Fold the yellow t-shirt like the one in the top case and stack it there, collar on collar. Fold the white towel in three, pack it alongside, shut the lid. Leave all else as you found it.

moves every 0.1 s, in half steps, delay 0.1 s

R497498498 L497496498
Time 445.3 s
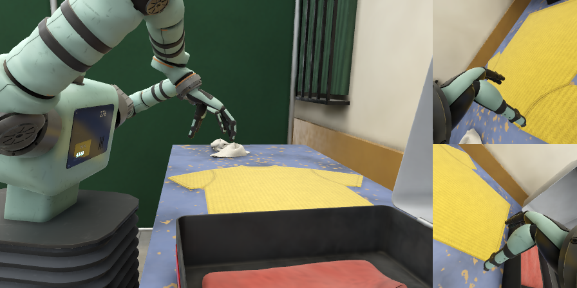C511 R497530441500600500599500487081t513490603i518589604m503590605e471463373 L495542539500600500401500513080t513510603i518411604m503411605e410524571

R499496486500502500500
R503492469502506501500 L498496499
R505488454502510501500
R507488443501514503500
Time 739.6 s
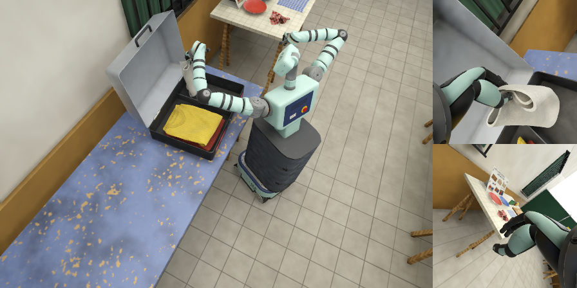C560 R629819649500597525500475597026t513520604i518558605m504559605e704779615 L466815585500600500573500431002t512465602i518451605m508449606e492795499

L492506502
L494508502
L496508500
L500506498
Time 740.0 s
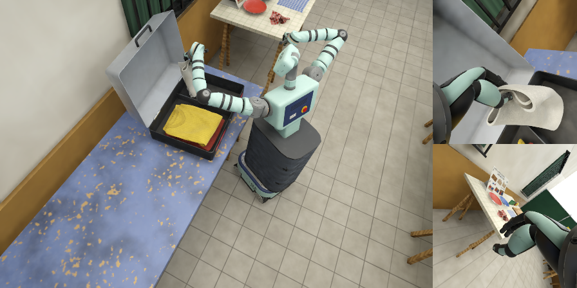C560 R629819649500597525500475597026t513520604i518558605m504559605e704779615 L464817586500600500573500431002t512465602i518451605m508449607e491796500

L506506498500498502500
L508508496
L510508494500498500500
L522504492
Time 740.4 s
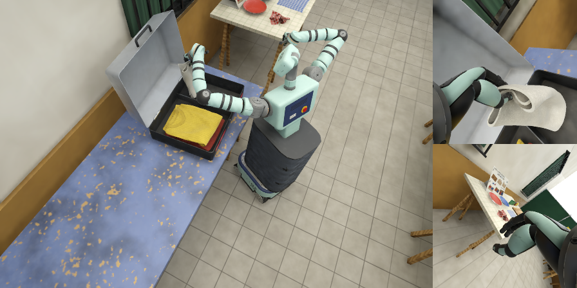C560 R629819649500597525500475597026t513520604i518558605m504559605e704779615 L464819586500600500574500432002t512465602i518451605m508449607e491796498

L534502488500496500500
L536500486
L532500488500498498500
L532504488500496498500
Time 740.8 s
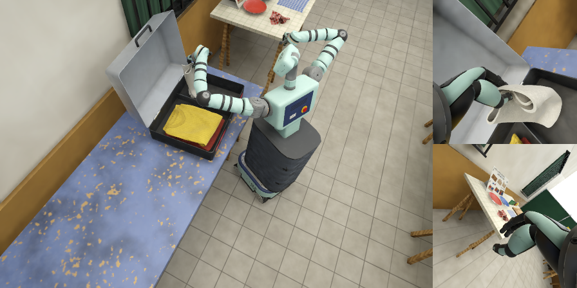C560 R629819648500597525500475597026t513520604i518558605m504559605e704779615 L471821584500600500575500434002t512465602i518451605m508449607e491796495

L532504488
L534504488498496498500
L536506486498496498500
L536508486500496498500
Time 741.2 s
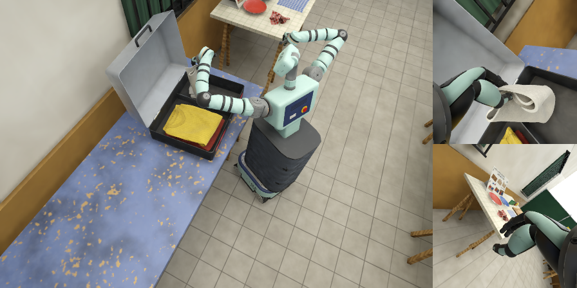C560 R629819649500597525500475597026t513520604i518558605m504559605e704779615 L478823581501600499577499437002t512465602i518451605m508449606e492795493

L536510486500496498500
L536512486500496500500
L538514486498496500500
L540514486498496498500
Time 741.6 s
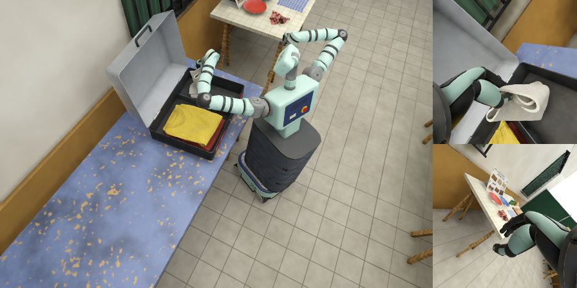C560 R629819649500597525500475597026t513520604i518558605m504559605e704779615 L486826579501600500579499439002t512465602i518451605m508449607e492794491

L538516486500494498500
L538520486500494498500
L538520486498496498500
L536522486498496498500
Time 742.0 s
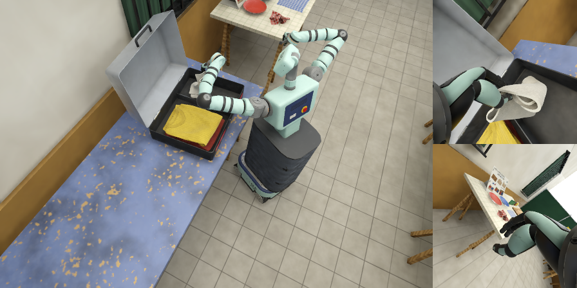C560 R629819649500597525500475597026t513520604i518558605m504559605e704779615 L494831576502600499582498443002t512465602i517451605m508449606e492794491

L536524486500494498500
L536526486500494498500
L536526488498496500500
L534528488498494500500
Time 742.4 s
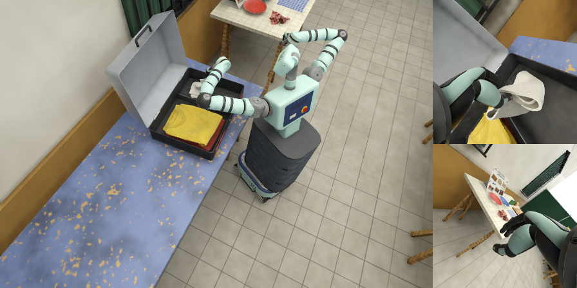C560 R629819649500597525500475597026t513520604i518558605m504559605e704779615 L502837573503600499584497446002t512465602i517451605m508449606e492795492

L532530488500494498500
L532532488500496498500
L530532488498494498500
L528532490498494498500
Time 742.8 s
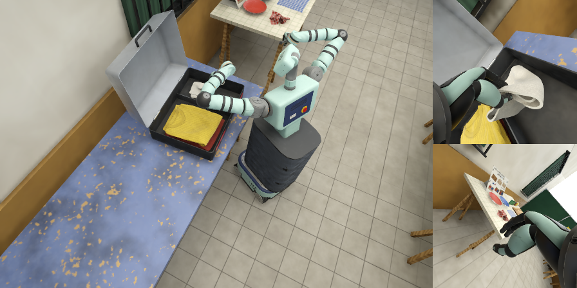C560 R629819649500597525500475597026t513520604i518558605m504559605e704779615 L509844571503600498586496449002t512465602i517451605m508449606e491796495

L528532490500496498500
L526534490500496498500
L522532490500494498500
L514518494
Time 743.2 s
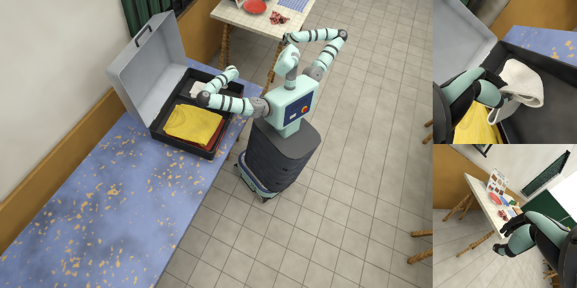C560 R629819649500597525500475597026t513520604i518558605m504559605e704779615 L515853569505600498588495453002t511465602i517451605m508449606e491799498

hold
hold
hold
hold
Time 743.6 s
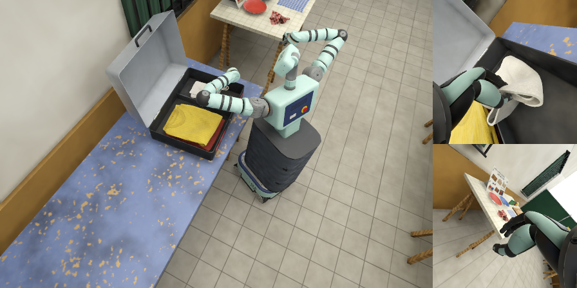C560 R629819649500597525500475597026t513520604i518558605m504559605e704779615 L516854569505600498589495454002t511465602i517451605m508449606e491799499

hold
hold
L508512494500498500500
L516528492498496500500
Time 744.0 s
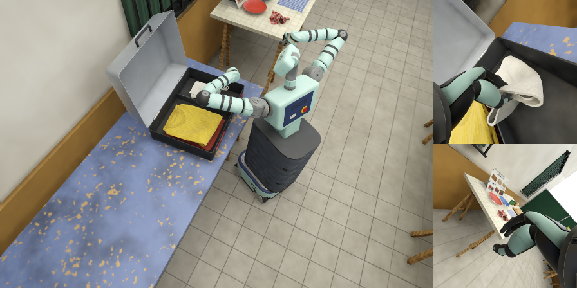C560 R629819649500597525500475597026t513520604i518558605m504559605e704779615 L516855569505600498589495454002t511465602i517451605m508449606e491799499

L518534492498496500500
L518534492500496500500
L516532494500496500500
L514530494500496498500
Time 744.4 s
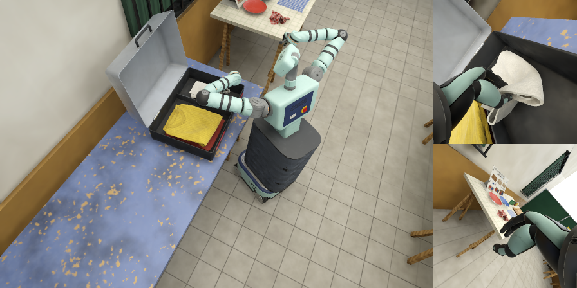C560 R629819649500597525500475597026t513520604i518558605m504559605e704779615 L520863567505600497590494457002t511465602i517451605m508449606e490803504

L510528494500496498500
L510528494500496500500
L510528496500496500500
L508526496
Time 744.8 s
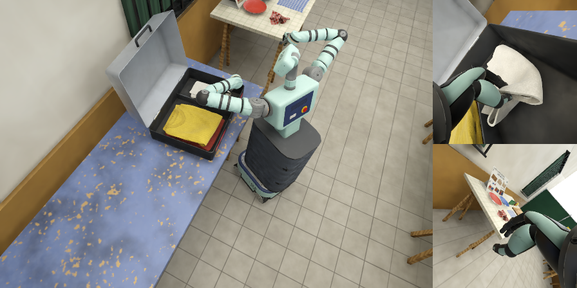C560 R629819649500597525500475597026t513520604i518558605m504559605e704779615 L522870567506600497591493460002t511465602i517452605m508449606e490807507

L506524496500496500500
L506522496500496498500
L504518496
L504514498500500498500
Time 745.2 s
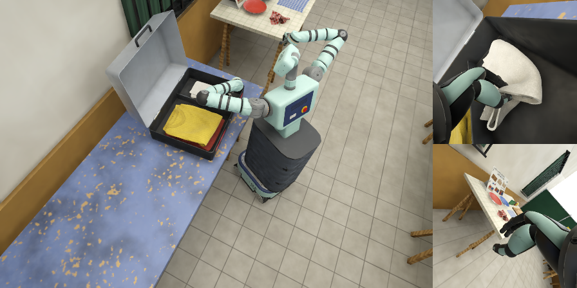C560 R629819649500597525500475597026t513520604i518558605m504559605e704779615 L523876566507600497592493462002t511465602i517452605m508449606e490811509

L502506498500500498500
L502500498
hold
hold
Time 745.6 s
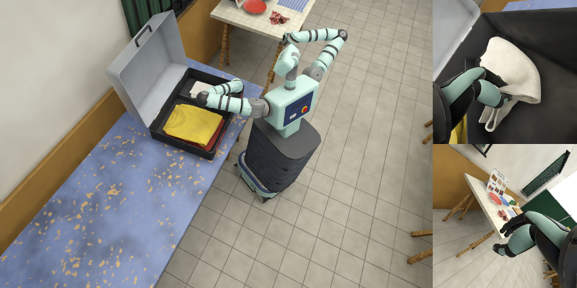C560 R629819649500597525500475597026t513520604i518558605m504559605e704779615 L524877566508600497592492462002t511465602i517452605m508449606e490812509

L502498498t506471483i499522489m496516492
L504498498498500498500t505475487i499519491m496515493
L504498498t504482492i499515494m496512495
L504496498t503496499i500505498m498505497
L504496496t503508502i501497500m498499499
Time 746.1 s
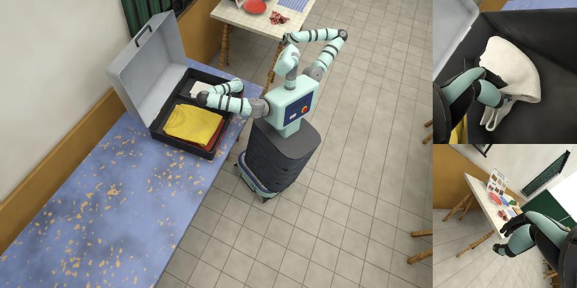C560 R629819649500597525500475597026t513520604i518558605m504559605e704779615 L524877566509600496592490463003t510466603i517451605m504449607e490811509

L504498496t503507502i501498500m499500499
L504498496500500498500t503510501i500494500m499495499
L504496498t502506500i500497500m500498499
L506494498t501509500i500494500m500494500
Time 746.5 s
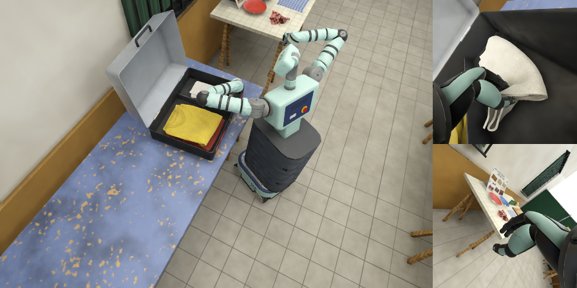C560 R629819649500597525500475597026t513520604i518558605m504559605e704779615 L525877565510599496592490462016t513475605i518446605m503447605e490811509

L506494496t500502500i500498500m500498500
L506496496500500498500t499504500i500495500m500494500
L506496496t499501500i500498500m500497500
L506496496t499504500i500495500m500494500
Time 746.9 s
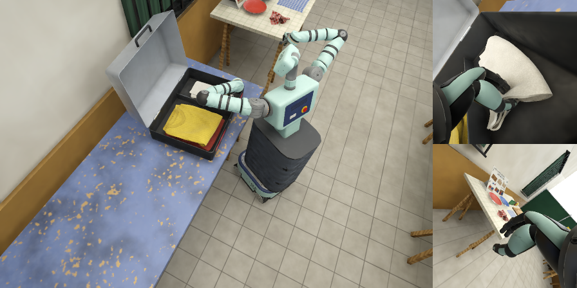C560 R629819649500597525500475597026t513520604i518558605m504559605e704779615 L526876565511599496592489462026t513481605i518442605m503442605e490811509

L506494496t500502500i500498500m500498500
L506494496498500498500t500505500i500494500m500495500
L506494496t500502500i500498500m500498500
L506496496t500506500i500494500m500494500
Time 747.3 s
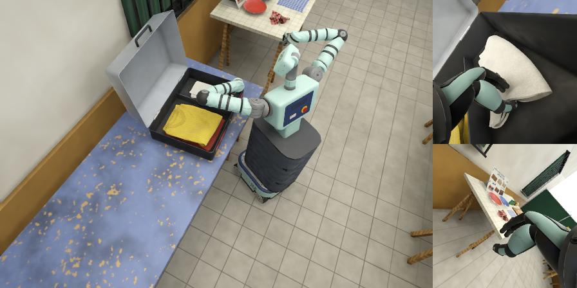C560 R629819649500597525500475597026t513520604i518558605m504559605e704779615 L527876565511599495592488463035t513484605i518437605m503437605e490810510

L506496496t500502500i500498500m500498500
L506494496500500498500t500506500i500494500m500494500
L506494496t500502500i500498500m500499500
L506496496t500506500i500494500m500494500
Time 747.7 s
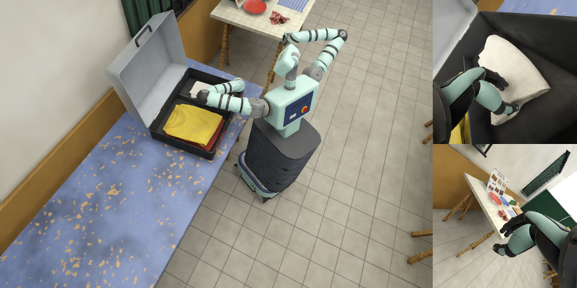C560 R629819649500597525500475597026t513520604i518558605m504559605e704779615 L529875564512599495592487463044t512489605i518432605m503432605e490810510

L506496496500500498500t500505500
hold
hold
hold
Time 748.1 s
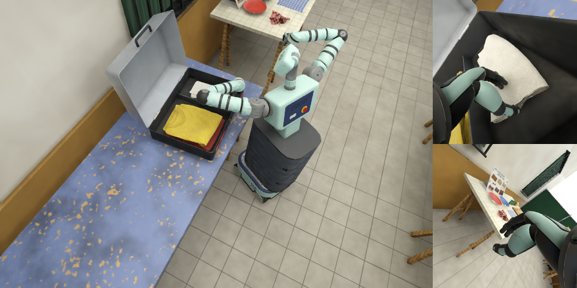C560 R629819649500597525500475597026t513520604i518558605m504559605e704779615 L529875564513599495592486463054t512494605i518427605m503427605e490810510

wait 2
L500482498500500502500
L498464498502500504500
L498454500502502504500
L496450500502502504500
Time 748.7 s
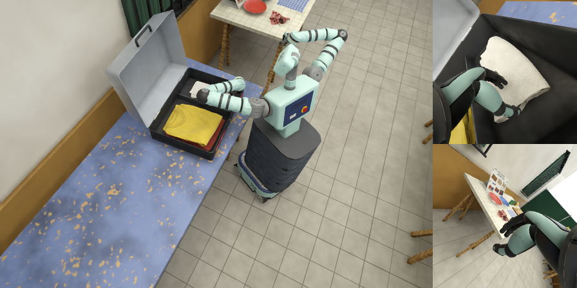C560 R629819649500597525500475597026t513520604i518558605m504559605e704779615 L529870564511599496592488462054t512494605i518427605m503427605e491805509

L492442502502502506500
L488438502502502506500
L486434502502502506500
L484432504502502506500
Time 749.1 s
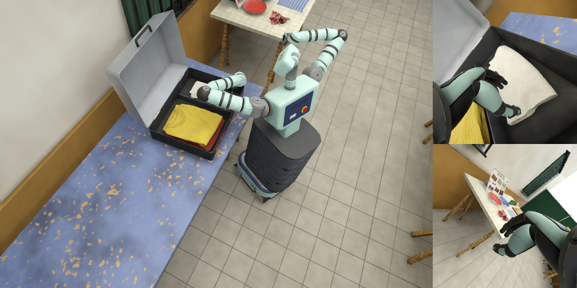C560 R629820649500597525500475597026t513520604i518558605m504559605e704779615 L527858565507600497592492461054t512494605i518427605m503427605e492796506

L482430504502502506500
L480428504504500506500
L480430504504500506500
L480432504502502506500
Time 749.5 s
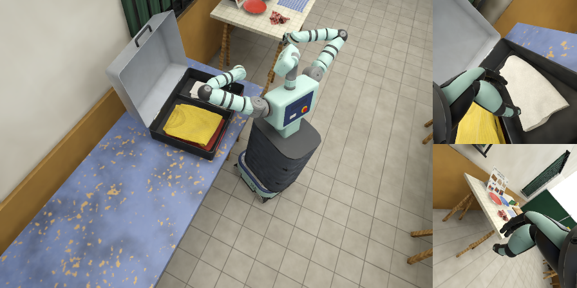C560 R629819649500597525500475597026t513520604i518558605m504559605e704779615 L522843566503600500591497460054t512494605i518427605m503427605e493789500

L478436504502502506500
L478440504502502506500
L480446504502502506500
L482452504502502506500
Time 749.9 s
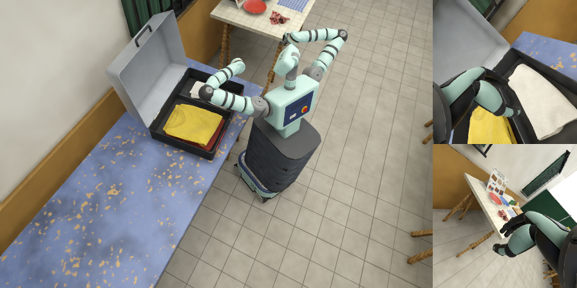C560 R629819649500597525500475597026t513520604i518558605m504559605e704779615 L517829567499600501591501458054t512494605i518427605m503427605e495785496

L484456504502500506500
L486464502502500504500
L494480500
hold
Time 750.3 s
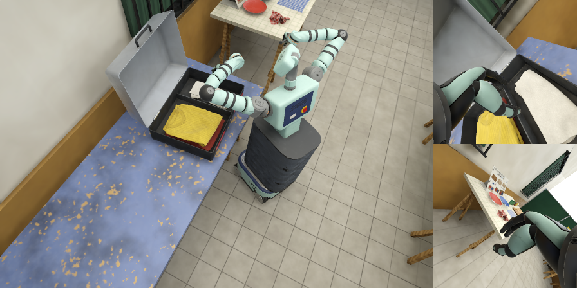C560 R629819649500597525500475597026t513520604i518558605m504559605e704779615 L514821568496600502590505458054t512494605i518427605m503427605e496783495

hold
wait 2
L490486498502500506500
L478476498504500510500
L470472498506500512500
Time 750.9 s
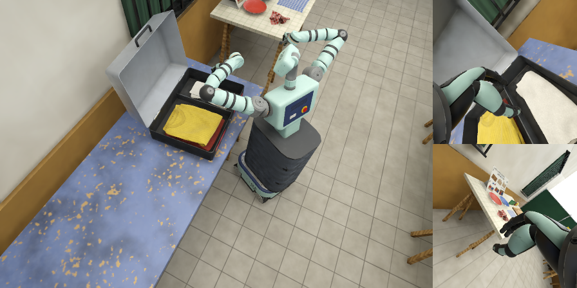C560 R629819649500597525500475597026t513520604i518558605m504559605e704779615 L512819568493600503590508458054t512494605i518427605m503427605e496783493

L466470498506500512500
L464468498506498514500
L462464498506498516500
L460462496508500516500
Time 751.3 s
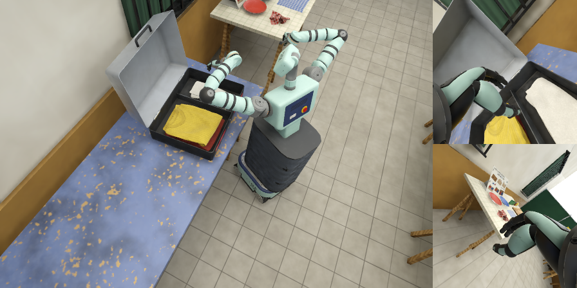C560 R629819649500597525500475597026t513520604i518558605m504559605e704779615 L503813569483598507589518459054t512494605i518427605m503427605e496784490

L456460494508500518500
L452456492508498520500
L452452492510498520500
L450452490510498522500
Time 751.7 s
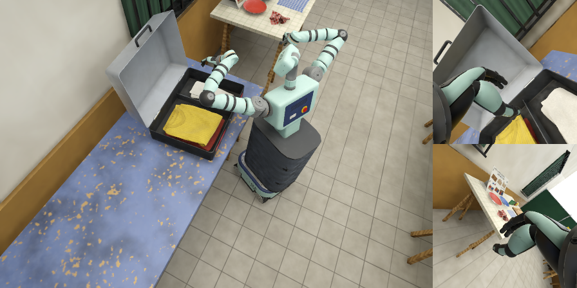C560 R629819649500597525500475597026t513520604i518558605m504559605e704779615 L493804568470594513586533461054t512494605i518427605m503427605e496785485

L448452490510498522500
L448448488510500522500
L448448486510500522500m500501500
L446448484510498524500
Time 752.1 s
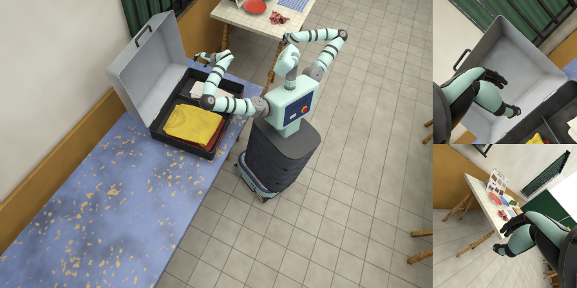C560 R629819649500597525500475597026t513520604i518558605m504559605e704779615 L480793566455587519580549464054t512494605i518427605m503427605e497786479

L446448484510498524500
L446448484510498524500
L448448484510498524500
L450448482512500522500t500499500
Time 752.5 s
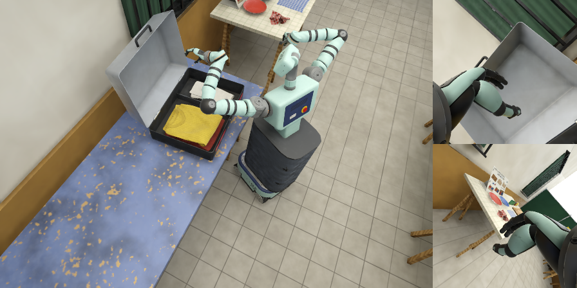C560 R629819649500597525500475597026t513520604i518558605m504559605e704779615 L467781563440577524570564469054t512494605i518427605m503428605e498787474

L450450482512500522500
L452452482510498522500i500501500
L454454482508498520500
L456456482508500520500
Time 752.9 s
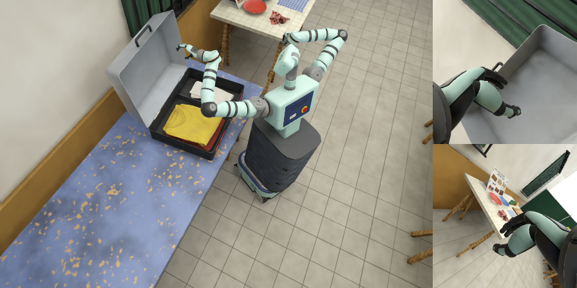C560 R629819648500597525500475597026t513520604i518558605m504559605e704779615 L455770559429564529559577475053t512494605i518427605m503428605e499788471

L458458482510500520500
L462460482510500518500
L464462482508500516500
L468464484506498516500
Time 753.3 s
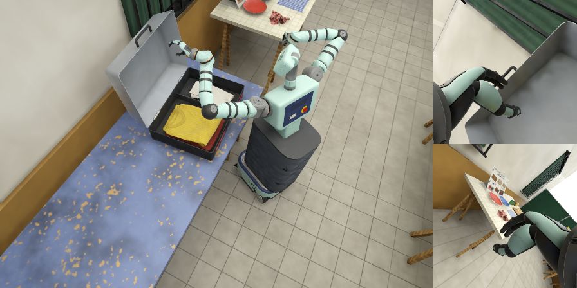C560 R629819648500597525500475597026t513520604i518558605m504559605e704779615 L446762556421552532548585480053t512494605i518428605m503428605e499789468

L472468486506498514500
L474472488506500512500
L478474490506500510500
L490484492
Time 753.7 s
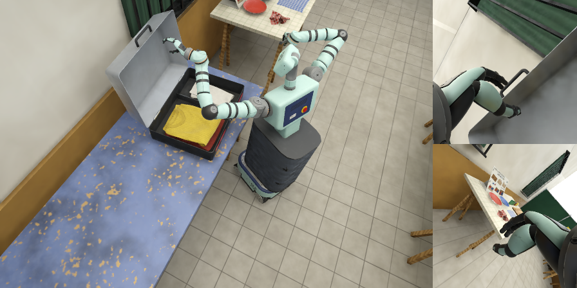C560 R629819649500597525500475597026t513520604i518558605m504559605e704779615 L438755553416543534540590484053t512494605i518428605m503428605e499789468

L500494496500500504500
L502496498
hold
L502494500t500499500i500501500m500501500
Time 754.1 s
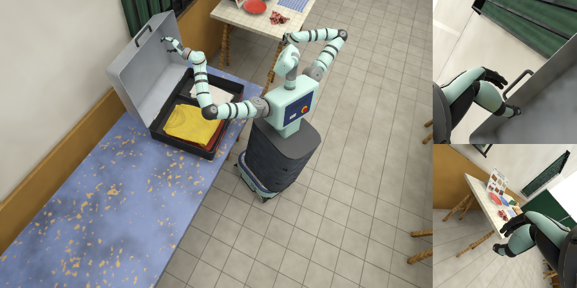C560 R629819648500597525500475597026t513520604i518558605m504559605e704779615 L437754553415541534538591485053t512494605i518428605m503428605e499789468

L500488498t500494500i500504500m500502500
L496482496502500500500t500498500i500502500
L492476498t500493500i500504500m500503500
L488470498t501483498i500511499m500507499
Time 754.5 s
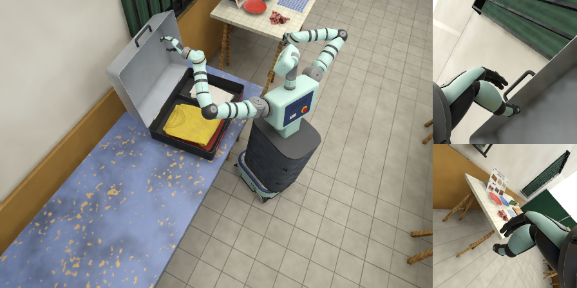C560 R629819648500597525500475597026t513520604i518558605m504559605e704779615 L436752553415541534538591485048t513490605i518431605m503430605e499789470

L484468498500500502500t500499500i500502500m500501500
L484468500t501490498i500508499m500506499
L482468500502500502500t500506500i500498500m500501500
L478468502502500504500t500502500i500500501m500502500
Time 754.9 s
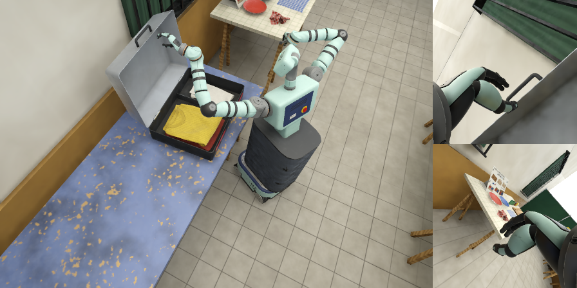C560 R628819648500597525500475597026t513520604i518558605m504559605e704779615 L432745553415540534537592485031t513480604i518438605m503435605e497788474

L478468502i500498501m500501501
L478470504t500500501i500502500m500502501
L480474504t500497500i500504499m500501500
L482476504t501488498i500509498m500503499
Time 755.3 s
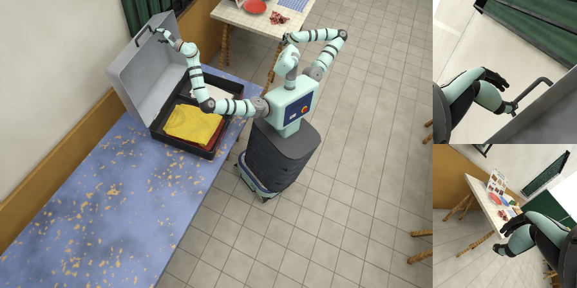C560 R628819648500597525500475597026t513520604i518558605m504559605e704779615 L426739554415539535536592486034t513484604i518438606m503437605e496787480

L484480504502500504500t500497500i500502500m500502500
L488484504t500491498i500506499m500505499
L494490502t499505501i500496501m500501500
hold
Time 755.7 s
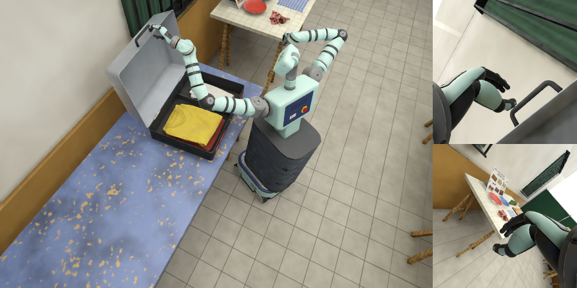C560 R628819648500597525500475597026t513520604i518558605m504559605e704779615 L423736555414537535535593486020t513476603i518444605m503440605e495786484

L502496498500500500500
hold
hold
L500500504500500498500i500501500e502496504
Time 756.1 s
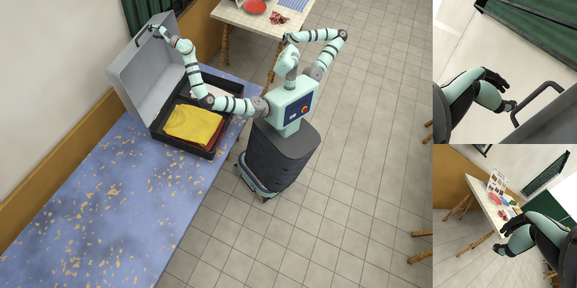C560 R629819648500597525500475597026t513520604i518558605m504559605e704779615 L422736555414538535535593486029t512482604i518439605m503440605e495786484

L498502508498500496500t500499500m500501501
L496500510498500496500
L492502510498500496500i500501500m500501500
L490504512498500494500
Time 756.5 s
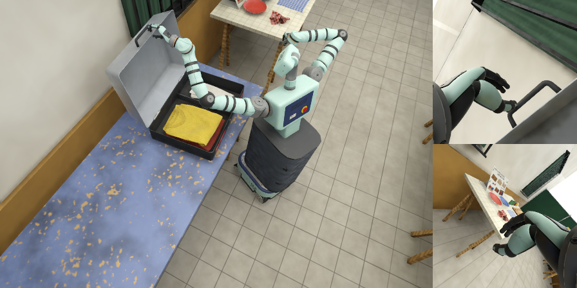C560 R629819648500597525500475597026t513520604i518558605m504559605e704779615 L421737557415540534537592485028t512481604i518440605m503440606e495785487

L488506512498502494500t500499500i500501500m500501500
L488506510496500494500
L488506510496500494500i500501500
L488504508498500494500t500499500m500501500
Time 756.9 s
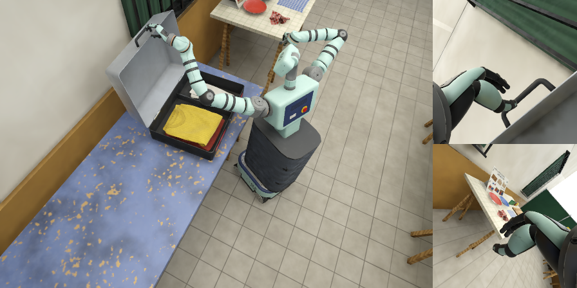C560 R628819648500597525500475597026t513520604i518558605m504559605e704779615 L418739560417545534542589483026t513480604i518441605m503441606e495785491

L488504506498500494500
L490504504498500494500t500499500i500501500
L492502504
L498500502500500498500
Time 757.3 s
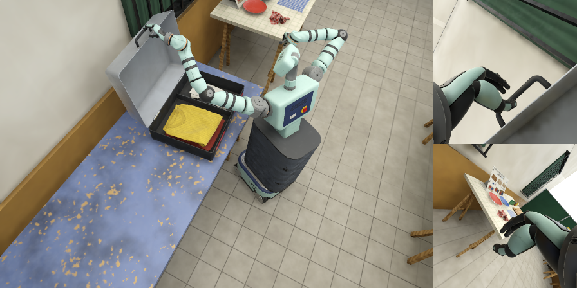C560 R628819648500597525500475597026t513520604i518558605m504559605e704779615 L415741562420550533546587481024t513479605i518442605m503442605e495784495

L502498498
hold
hold
L502496498
L498498500
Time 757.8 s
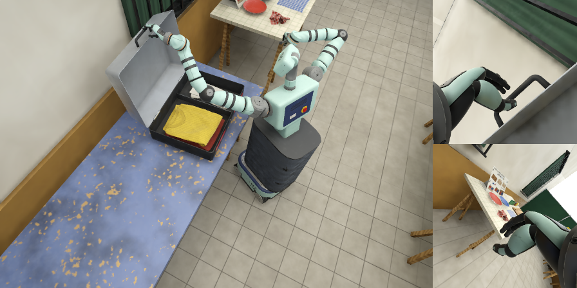C560 R629819648500597525500475597026t513520604i518558605m504559605e704779615 L414741562420550533547587481024t513479605i518443605m503442605e495784495

L496502502
L494504502t500499500m500501500
L494502502
L494502502t500498500i500502500m500502500
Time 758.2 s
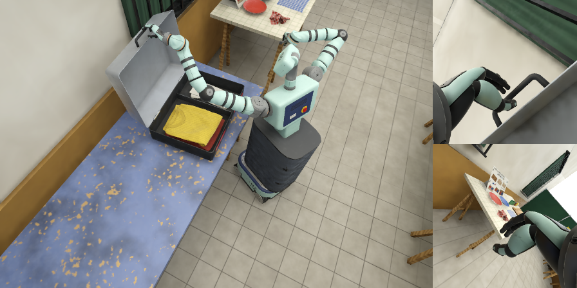C560 R628819649500597525500475597026t513520604i518558605m504559605e704779615 L413742563420550533547587481023t513479605i518443605m503442605e495784496

L494502502t500495499i500504499m500502499
L494502502t500499500i500501500m500502500
L494502502t500497500i500502500m500501500
L494504502t501493498i500505499m500503499
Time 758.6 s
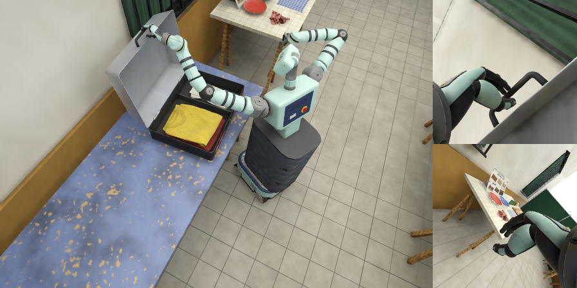C560 R629819648500597525500475597026t513520604i518558605m504559605e704779615 L411743563420550533546587481019t513476604i518445605m503444605e495784498

L492506502t500495499i500504499m500503499
L490508502t500497499
L490510504
L498500500
